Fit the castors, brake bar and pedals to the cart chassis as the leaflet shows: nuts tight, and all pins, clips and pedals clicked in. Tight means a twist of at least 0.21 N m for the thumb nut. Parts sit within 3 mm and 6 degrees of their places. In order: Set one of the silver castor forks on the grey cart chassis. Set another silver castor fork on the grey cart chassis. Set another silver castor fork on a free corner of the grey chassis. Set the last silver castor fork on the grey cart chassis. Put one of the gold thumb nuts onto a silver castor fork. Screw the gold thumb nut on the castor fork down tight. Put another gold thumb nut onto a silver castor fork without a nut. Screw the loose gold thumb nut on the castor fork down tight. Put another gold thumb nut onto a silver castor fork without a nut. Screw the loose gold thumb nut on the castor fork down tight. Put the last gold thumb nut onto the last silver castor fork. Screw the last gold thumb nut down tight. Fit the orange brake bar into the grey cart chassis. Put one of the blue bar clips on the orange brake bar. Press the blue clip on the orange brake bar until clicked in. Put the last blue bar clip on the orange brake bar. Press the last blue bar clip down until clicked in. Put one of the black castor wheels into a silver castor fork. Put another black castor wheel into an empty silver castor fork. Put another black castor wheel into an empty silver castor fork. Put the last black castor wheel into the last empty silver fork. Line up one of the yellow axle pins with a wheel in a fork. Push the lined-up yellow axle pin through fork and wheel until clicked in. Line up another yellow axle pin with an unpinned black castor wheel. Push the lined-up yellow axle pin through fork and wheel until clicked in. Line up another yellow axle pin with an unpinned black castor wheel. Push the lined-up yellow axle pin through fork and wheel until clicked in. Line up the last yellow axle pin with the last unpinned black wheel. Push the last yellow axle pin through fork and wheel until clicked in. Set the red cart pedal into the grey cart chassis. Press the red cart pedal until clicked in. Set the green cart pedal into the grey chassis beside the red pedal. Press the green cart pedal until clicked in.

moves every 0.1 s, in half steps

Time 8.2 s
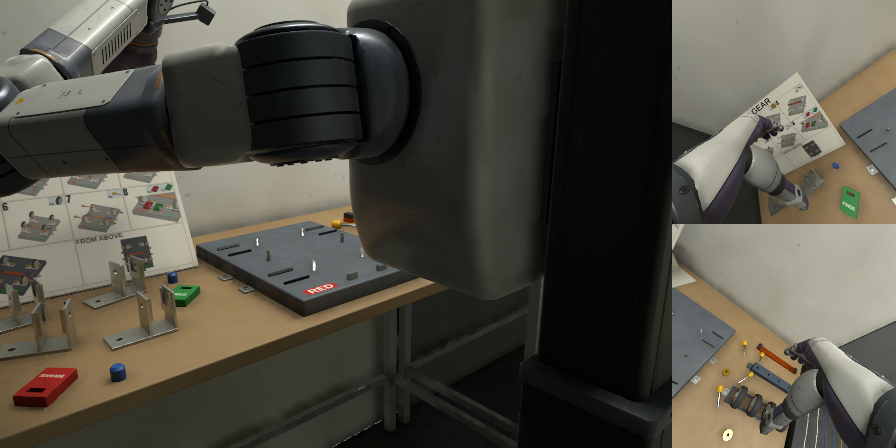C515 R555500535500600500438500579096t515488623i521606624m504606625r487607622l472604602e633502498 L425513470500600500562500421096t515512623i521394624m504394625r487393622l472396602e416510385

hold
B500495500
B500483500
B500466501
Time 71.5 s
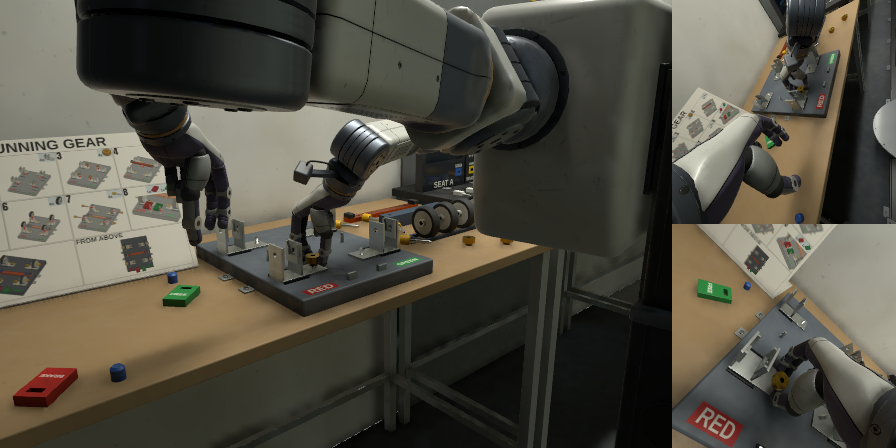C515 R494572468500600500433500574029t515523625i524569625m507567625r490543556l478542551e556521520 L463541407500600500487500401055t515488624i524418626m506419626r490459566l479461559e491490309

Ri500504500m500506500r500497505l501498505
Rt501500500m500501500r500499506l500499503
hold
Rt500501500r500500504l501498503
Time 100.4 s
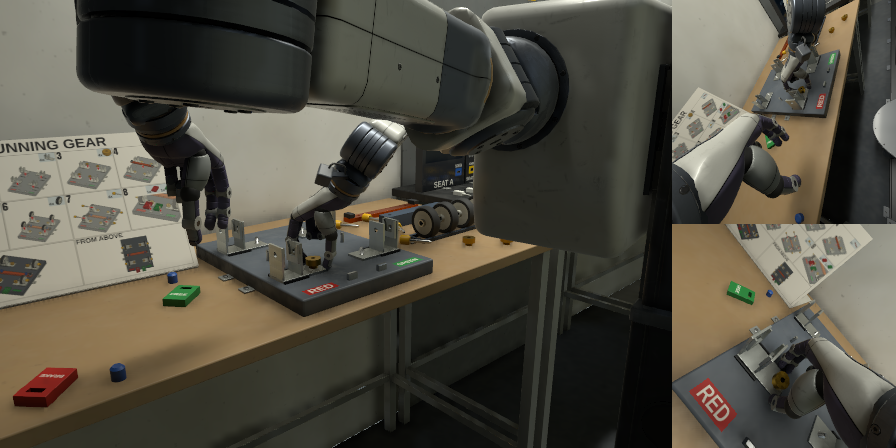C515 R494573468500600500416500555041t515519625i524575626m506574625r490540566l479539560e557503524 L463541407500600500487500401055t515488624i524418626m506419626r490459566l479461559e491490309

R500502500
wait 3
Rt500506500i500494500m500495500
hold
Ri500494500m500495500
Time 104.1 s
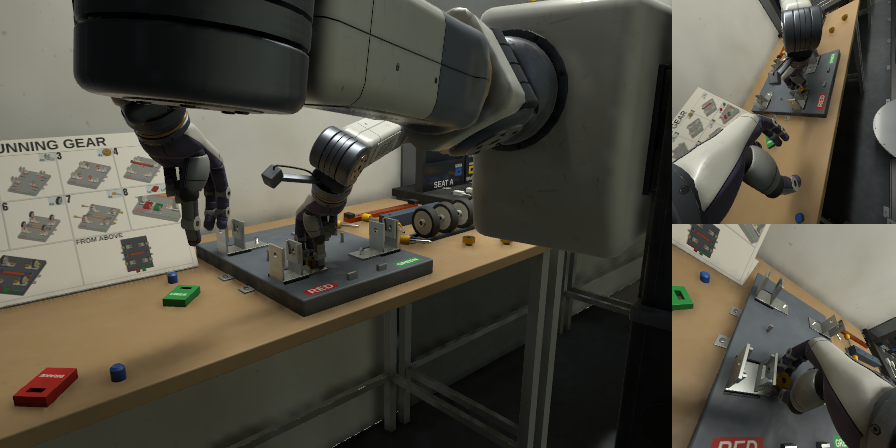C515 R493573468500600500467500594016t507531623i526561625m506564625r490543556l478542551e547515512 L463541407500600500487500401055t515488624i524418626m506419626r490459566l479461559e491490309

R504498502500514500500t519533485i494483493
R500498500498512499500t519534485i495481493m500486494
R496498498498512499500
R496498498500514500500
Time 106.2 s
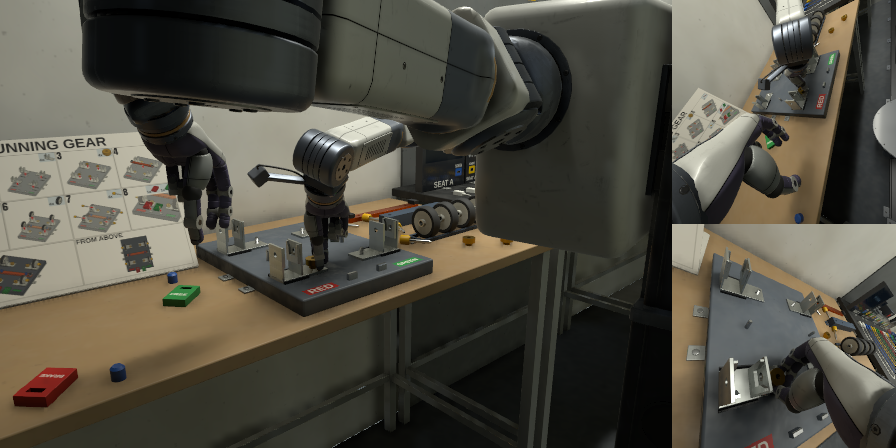C515 R496574468501600500498500600008t514534623i520564626m506549619r490543556l478542551e544516507 L464540406500600500487500401055t515488624i524418626m506419626r490459566l479461559e491490309

R484498500499502502500t506511497i500492498
R479496500t500499500i500501500m500501500
Rt501497500i499503500m500503501
R485498499498502504500t502496500i499504500m500505501
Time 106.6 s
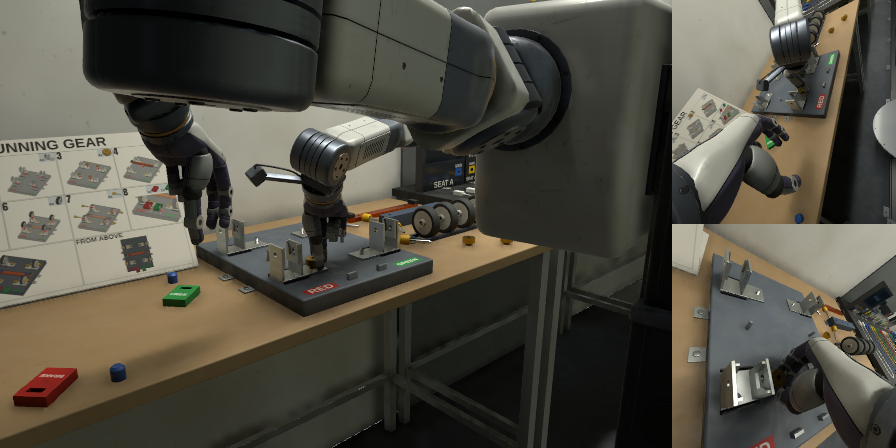C515 R496573468501600500499500600013t512530624i520567626m505550619r490543556l478542551e544516507 L464540407500600500487500401055t515488624i524418626m506419626r490459566l479461559e491490309

Rt504487500i501512499m501520503r500498503l500499503
R486498501t503486500i502513499m501527505r500499503
Rt501491501i503507500m502530506r500498507l501498506
Rt500498501i502498500m502522504l500499503
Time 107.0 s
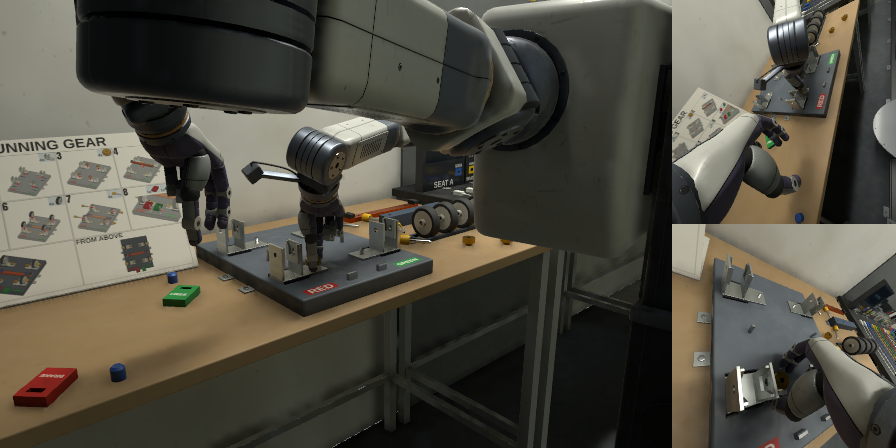C515 R493573468500600500500500600046t515518624i522579625m507578625r490541561l479540555e544516507 L463541407500600500487500401055t515488624i524418626m506419626r490459566l479461559e491490309

Rm500503501r500500504
Ri501497500m499494500r500500502l500500502
Rm499492500r500500502
hold
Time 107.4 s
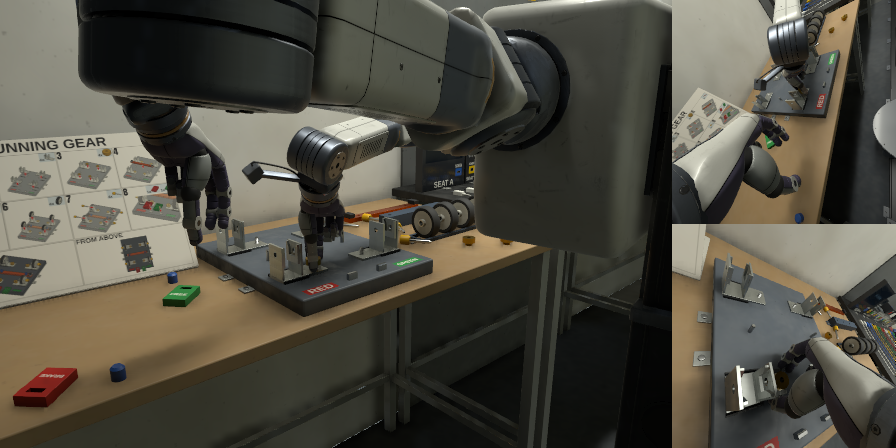C515 R494573468500600499500501600041t515519625i524575625m506575625r490541565l478539558e544516507 L463541407500600500487500401055t515488624i524418626m506419626r490459566l479461559e491490309

Rl500500502
Rr500499501
hold
Rl501500501
hold
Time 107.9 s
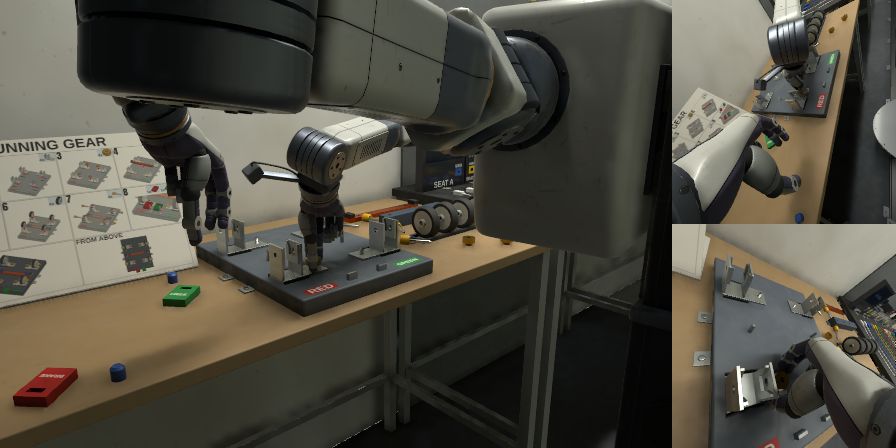C515 R494573468500600499500501600041t515519625i524575625m506575625r490540566l479539560e544516507 L463541407500600500487500401055t515488624i524418626m506419626r490459566l479461559e491490309

hold
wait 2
R504492502500494500500
R508482502500486500500
R505476503500474500500
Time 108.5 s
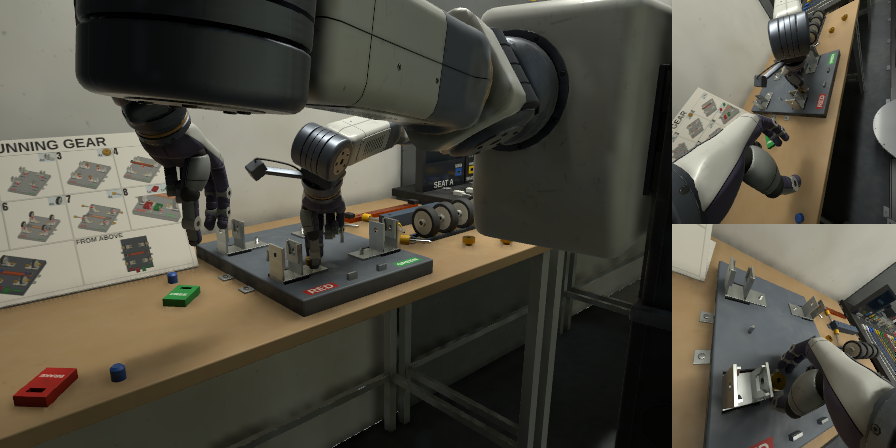C515 R495571468500600499494501600041t515519625i524575625m506575625r490540566l479539560e545515508 L463541407500600500487500401055t515488624i524418626m506419626r490459566l479461559e491490309

R502478501500464500500
R498484499500456500500e514468525
R498492499500450500500e515460526
R498498499500444500500e520456531
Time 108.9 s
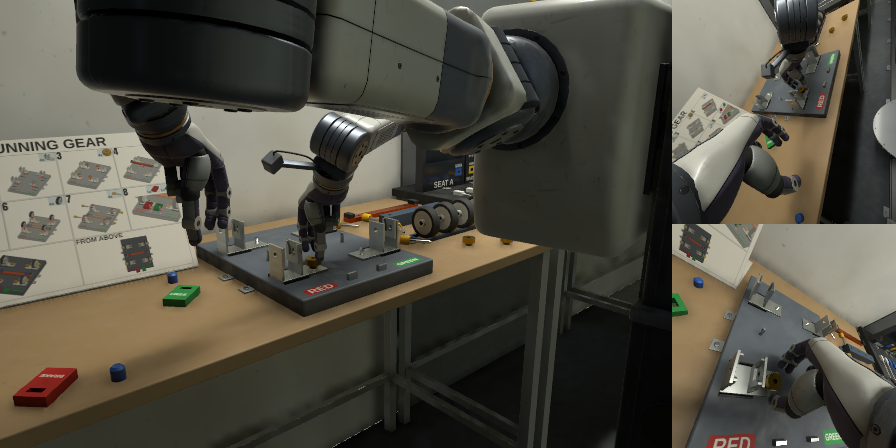C515 R494568468500600499464501593041t515519625i524575625m506575625r490540566l479539560e547509513 L463541407500600500487500401055t515488624i524418626m506419626r490459566l479461559e491490309

R497500501500440500500
R498500499500440500500
R498498499500442500500
R498506499500448500500e529486531
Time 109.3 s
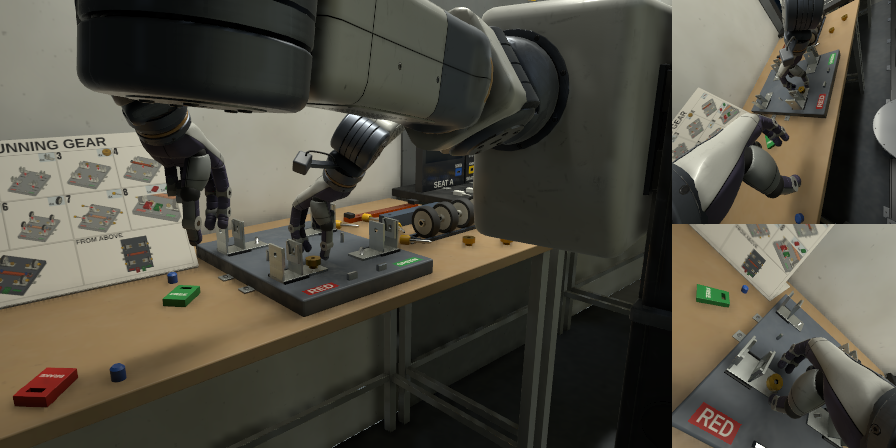C515 R494568468500600500430501572041t515519625i524575625m506575625r490540566l479539560e552504519 L463541407500600500487500401055t515488624i524418626m506419626r490459566l479461559e491490309

R497516501500454500500
R498522499500468500500
R498522499499478502500
R500516500499488502500
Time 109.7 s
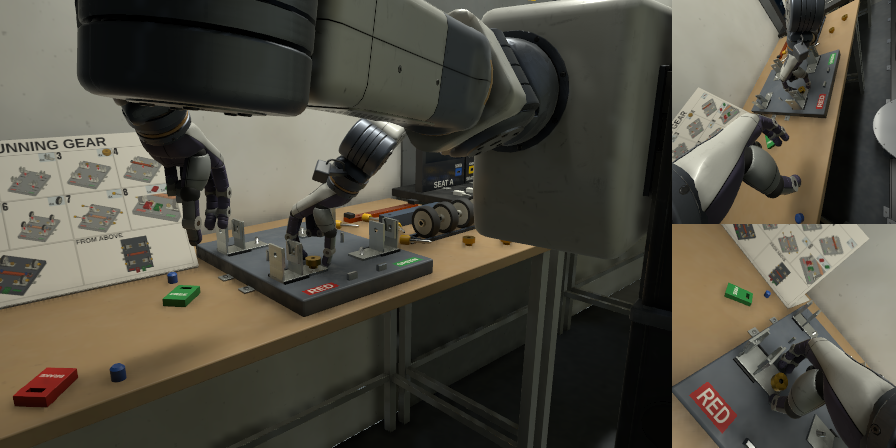C515 R493572468500600500417500555041t515519625i524575625m506575625r490540566l479539560e556503523 L463541407500600500487500401055t515488624i524418626m506419626r490459566l479461559e491490309

R500512500500494500500
hold
hold
hold
Rt500506500i500495500m500495500
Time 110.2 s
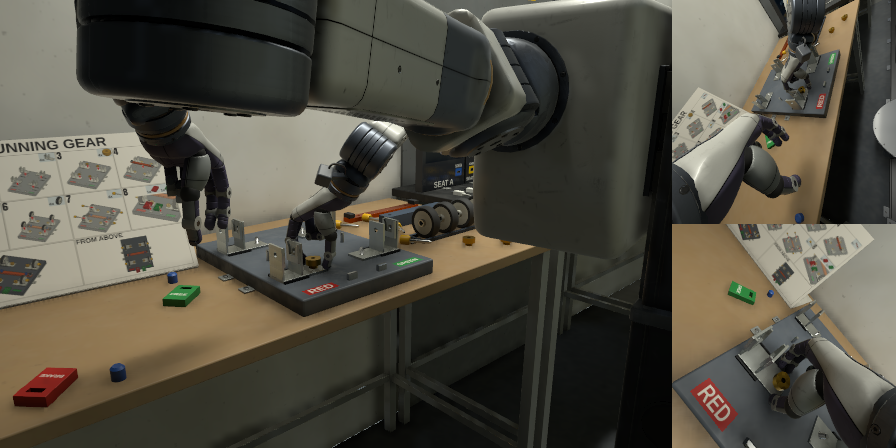C515 R493573468500600500416500554041t515519625i524575625m506575625r490540566l479539560e557504524 L463541407500600500487500401055t515488624i524418626m506419626r490459566l479461559e491490309

R501498503
Rt500506500i500495500m500495500
Rt500506500i500495500m500495500
Rt500505500i500495500m500495500
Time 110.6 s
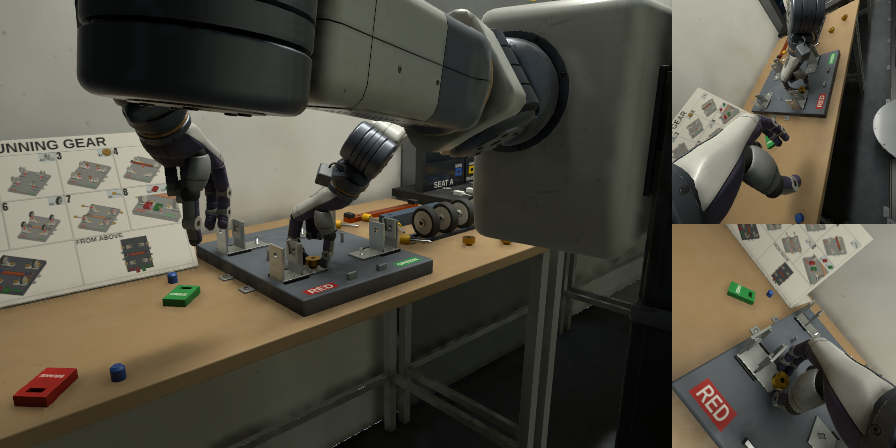C515 R494573468500600500416500554028t515526625i524569626m506569625r490540566l479539560e557504524 L463541407500600500487500401055t515488624i524418626m506419626r490459566l479461559e491490309

Rt500505500i500495500m500495500
Rt500500499i500494500m500495500
Rt500505498i500498499m500498499
Rt501518495i499493498m500493497r500501498l500500498
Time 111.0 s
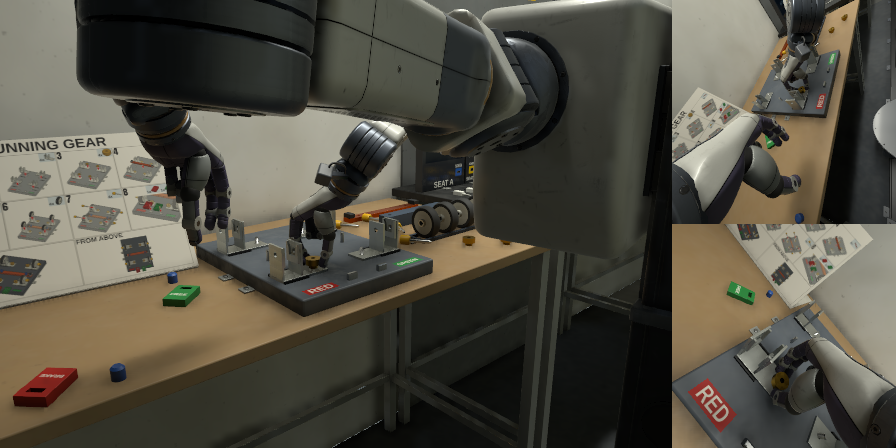C515 R493573468500600500416500554022t515527624i524565626m506564625r490540566l479539560e557504524 L463541407500600500487500401055t515488624i524418626m506419626r490459566l479461559e491490309

Rt503531489i498488495m500488494r500500497
Rt504535485i497484494m499486493l501500497
Rt503533486r500500497
Rt503533486i497483494m499485494r500500497l501500498
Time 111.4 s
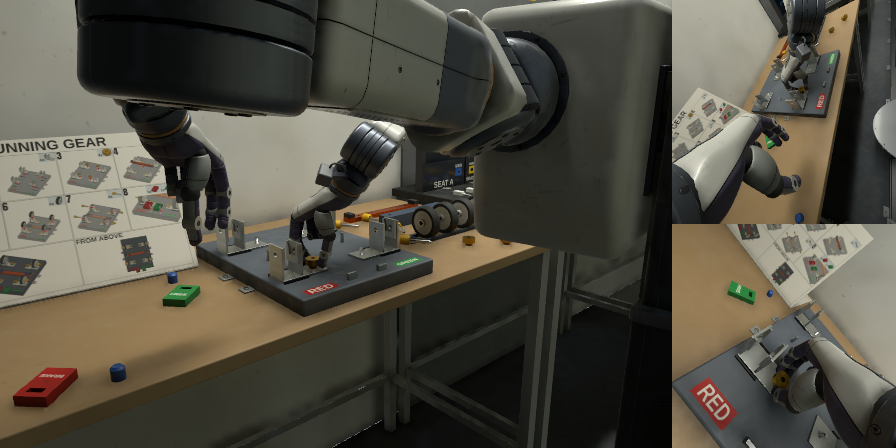C515 R494573468500600500416500554019t516530624i523565625m505564624r490540563l479539557e557504524 L463541407500600500487500401055t515488624i524418626m506419626r490459566l479461559e491490309

Rr500500497l500500498
Rr500500497l500500498
hold
Rt503533486r500501497l500501498
hold
R499500502500504500500
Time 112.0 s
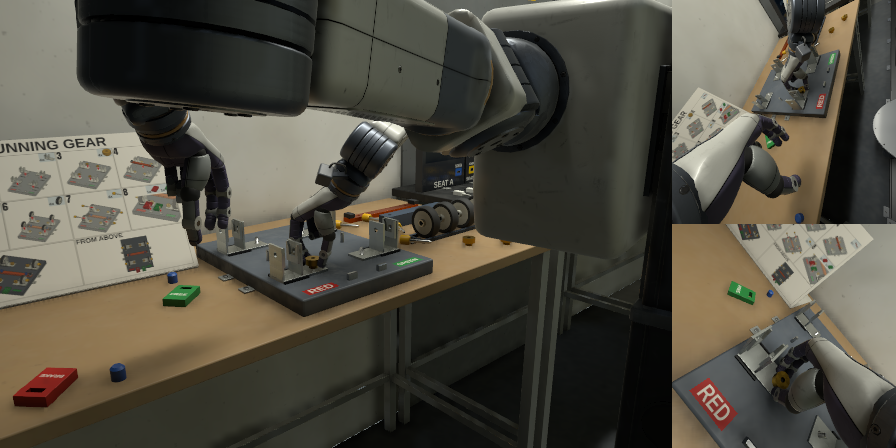C515 R494573468500600500416500554019t516530624i523564625m505563625r491541558l479540553e557504524 L463541407500600500487500401055t515488624i524418626m506419626r490459566l479461559e491490309

R499500502500516500500t502533486r499501498l500501498
R499500502500526500500e483500484
R499500502500532500500
R499500502500534500500r500502499l500501499
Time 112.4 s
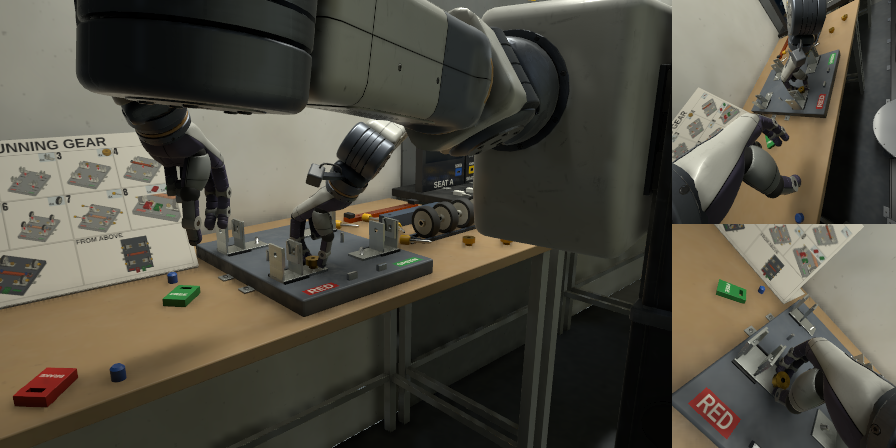C515 R494573468500600499424500565018t513530624i523564625m505563625r490541556l478541551e554505521 L463541406500600500487500401055t515488624i524418626m506419626r490459566l479461559e491490309

R499500502500534500500
R501500503500534500500
R501500503500534500500t509533486m501485493
R503500504500536500500
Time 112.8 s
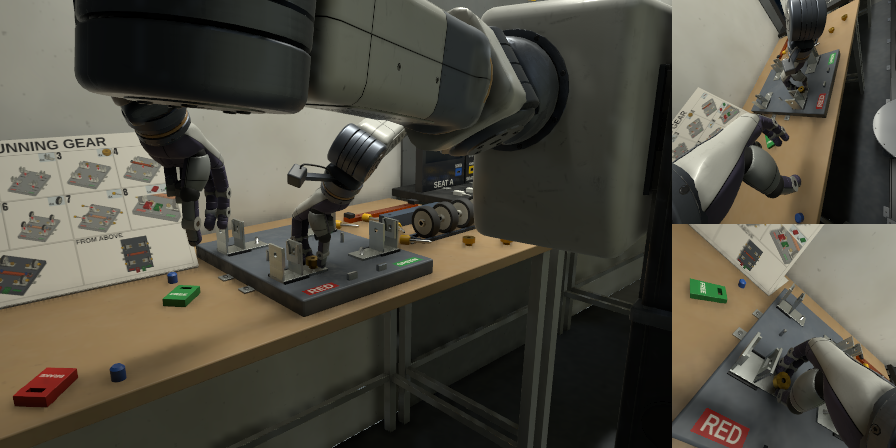C515 R493573467500600499440500580018t509530624i524562625m505564625r490543556l478542551e551507517 L463541406500600500487500401055t515488624i524418626m506419626r490459566l479461559e491490309

R503500504501536498500
R503500504501532498500t513533486
R503500504501524498500
R503500504500518500500t516533486i497486495m498483492e493500492
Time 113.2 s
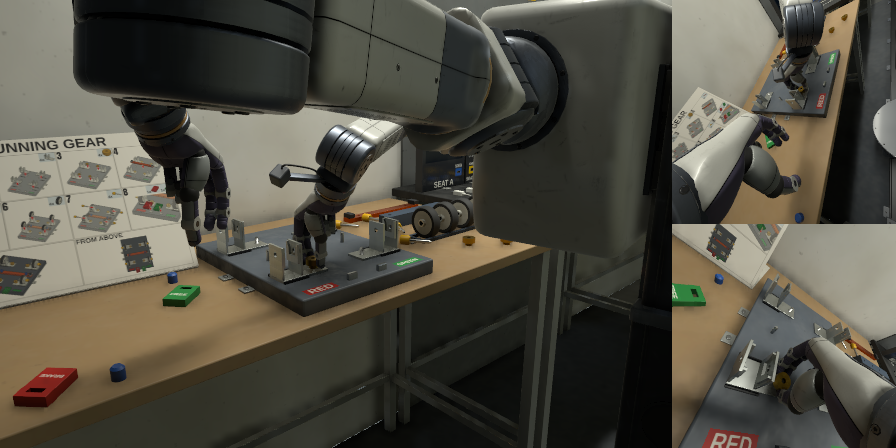C515 R493573468500600500457500590017t507531623i524562625m508565625r490543556l478542551e548510514 L463541406500600500487500401055t515488624i524418626m506419626r490459566l479461559e491490309

R503500504500514500500
R504500502500512500500t518533486
R504500502500512500500e498516495
R498500499500512500500t517534485i497484494m499487494
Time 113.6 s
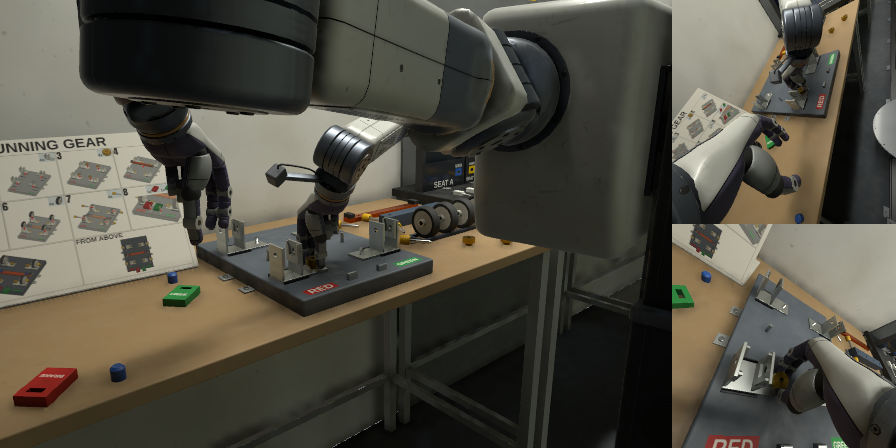C515 R494573468500600500464500593017t510530624i524563625m507561624r490543556l478542551e548511513 L463541407500600500487500401055t515488624i524418626m506419626r490459566l479461559e491490309

R496500498500514500500e498524492
R496500498500514500500
R496500498500512500500
R496500498500512500500t518534485i497483494e496514491
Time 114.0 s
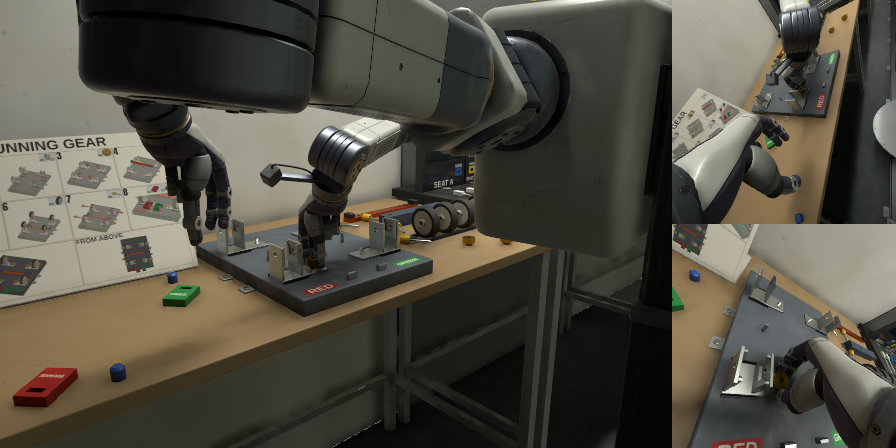C515 R494573468500600500471500596016t509531624i524563625m506561624r490543556l478542551e547514512 L463541407500600500487500401055t515488624i524418626m506419626r490459566l479461559e491490309

R496500498498512499500
R496500498498514499500
R496500498500514500500t520534484i496482493
R496500498500512500500
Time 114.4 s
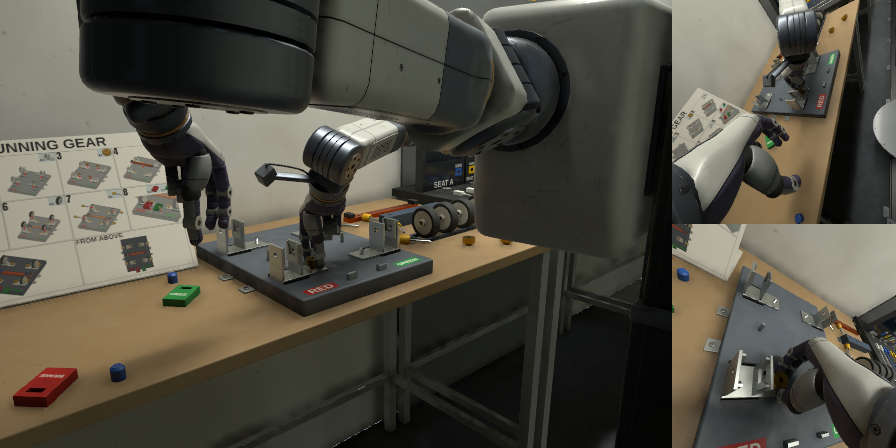C515 R494573468500600500478500598016t509531624i524563625m506561624r490543556l478542551e546516510 L463541407500600500487500401055t515488624i524418626m506419626r490459566l479461559e491490309

R496500498499512502500
R492498498499512502500t519533484m499492496
R488500498499514502500i498480492m499495498
R488500498499516502500
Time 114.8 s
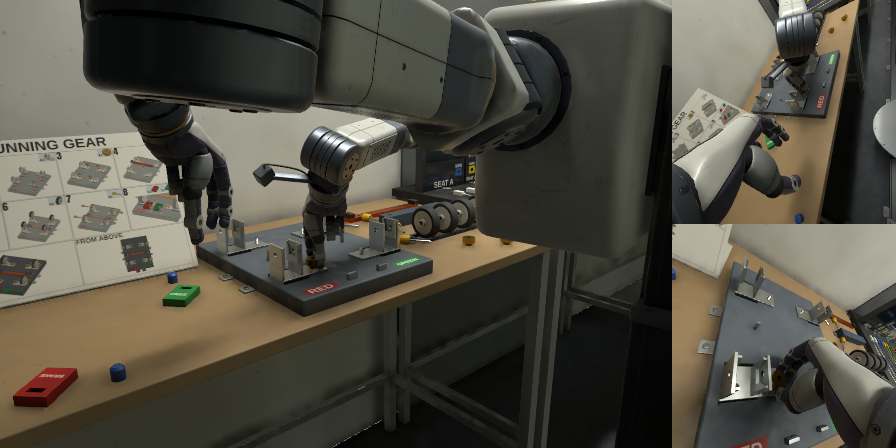C515 R495573468501600500485500599013t512532623i523564625m505556622r490543556l478542551e546517509 L464541407500600500487500401055t515488624i524418626m506419626r490459566l479461559e491490309

R488498498499524502500m500497499e488490484
R489498499499526502500e484482483
Re489486487
R487498500501508503500
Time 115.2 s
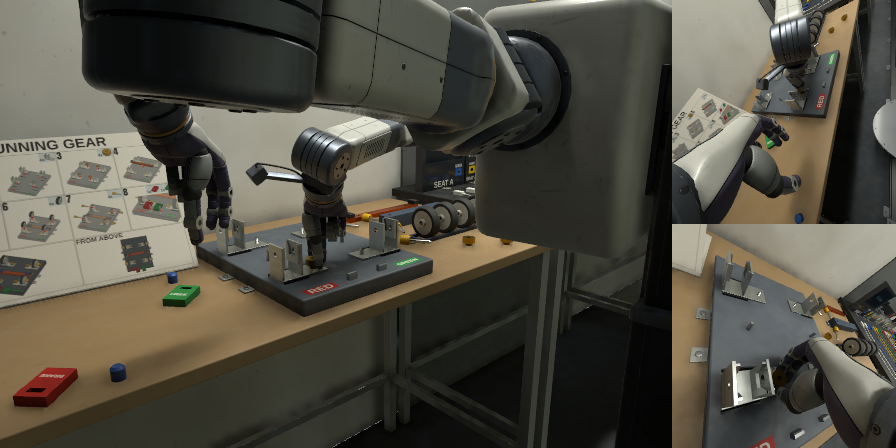C515 R495573468501600500498500600013t512533623i523565625m505556622r490543556l478542551e544516507 L464541406500600500487500401055t515488624i524418626m506419626r490459566l479461559e491490309

hold
Rt507530487i498483494m500493497
R496502500500500500500
hold
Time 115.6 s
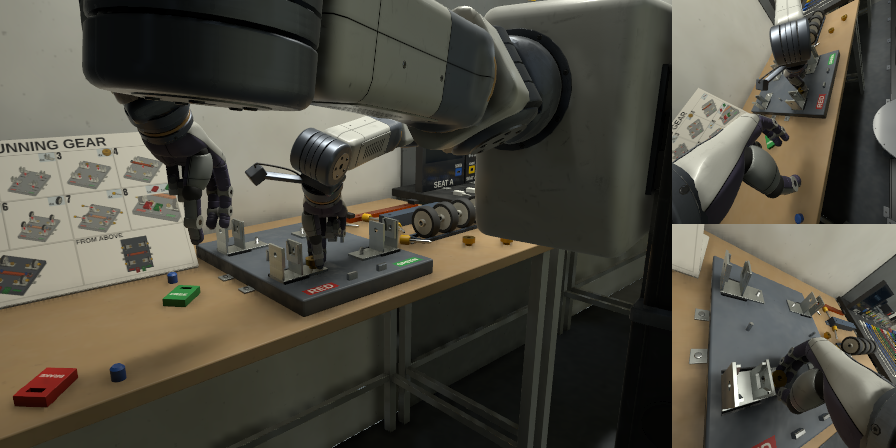C515 R495573468500600500499500600012t510534623i523565625m505556622r490543556l478542551e544516507 L464541407500600500487500401055t515488624i524418626m506419626r490459566l479461559e491490309

hold
hold
R500500500500500500500
hold
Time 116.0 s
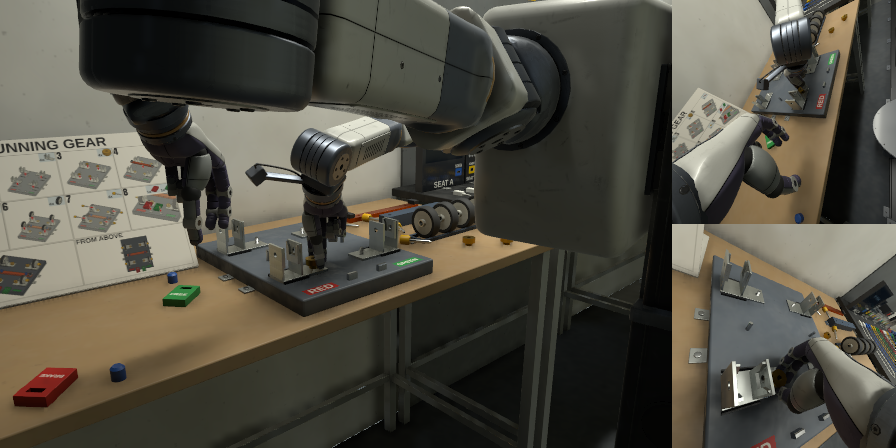C515 R495573468500600500499500600011t509535623i523565625m505556622r490543556l478542551e544516507 L463541407500600500487500401055t515488624i524418626m506419626r490459566l479461559e491490309

Rt511528488i498482494
hold
hold
R499500502i497481493m500497498
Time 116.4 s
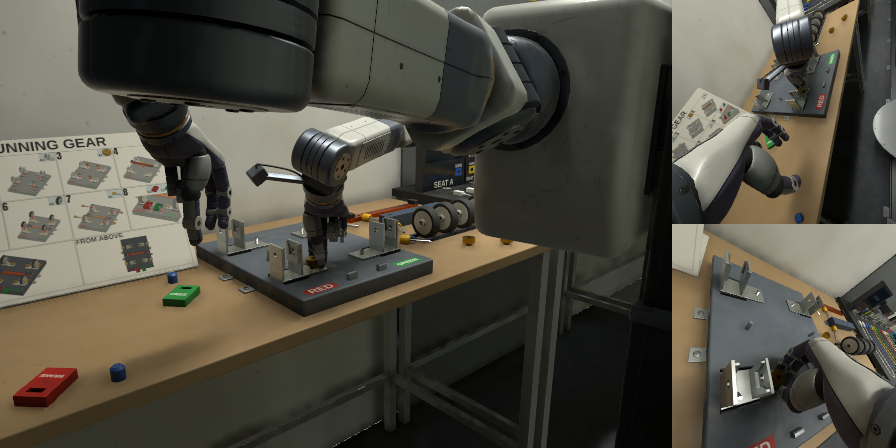C515 R496573468500600501499499600009t510535623i524566626m505552621r490543556l478542551e544516507 L463541406500600500487500401055t515488624i524418626m506419626r490459566l479461559e491490309

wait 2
Ri497480493m500499500
R497500501t507519493i498487496
R490498502t502504499i499497499m500499500
R485498503497502501500t500498500i499502500m500501500
Rt500497500i500504500m500504500
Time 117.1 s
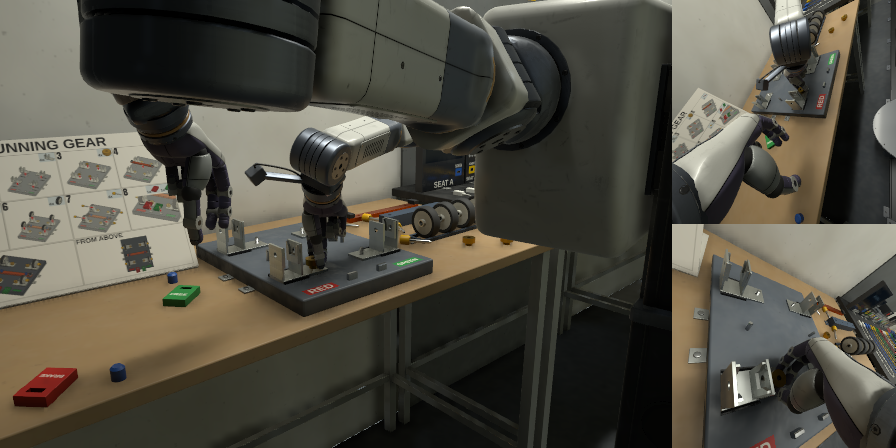C515 R495573468501600500500500600012t509532623i524567626m505552621r490543556l478542551e544516507 L464541407500600500487500401055t515488624i524418626m506419626r490459566l479461559e491490309

R487498502t501493500i500506500m500509501r500499501l500500501
Rt504486501i500510500m501521503r500498504l500498503
Rt506485501i500505500m501525504l501497504
Rt505490501m502519503r500499507l500499503
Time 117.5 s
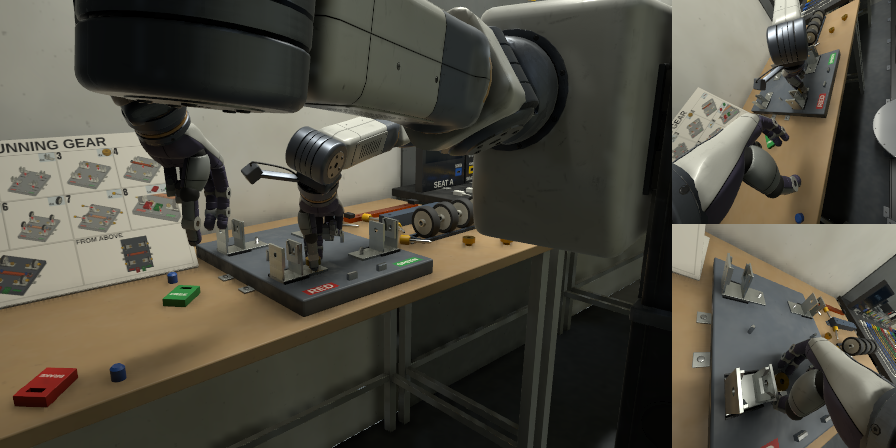C515 R493573468500600499500501600042t514519624i524575626m506575624r490541559l478540554e544516507 L463541407500600500487500401055t515488624i524418626m506419626r490459566l479461559e491490309

Rt502498501m501505502r500499505l500500502
Rm500497501r500499504l500500502
Rt500503500r500500502
Rr500500502l500500502
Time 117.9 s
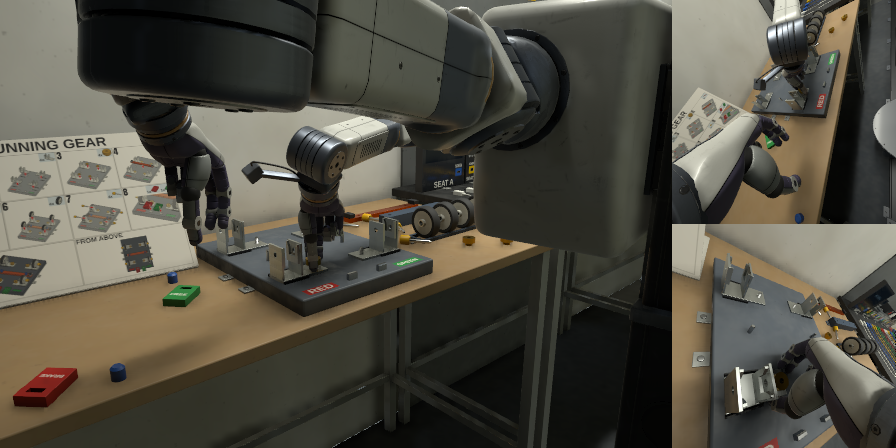C515 R494573468500600499500501600041t515519625i524575626m506575625r490540564l478540556e544516507 L463541407500600500487500401055t515488624i524418626m506419626r490459566l479461559e491490309

Rr500500502
Rl500500502
hold
Rl501499502
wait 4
R502498501500498500500
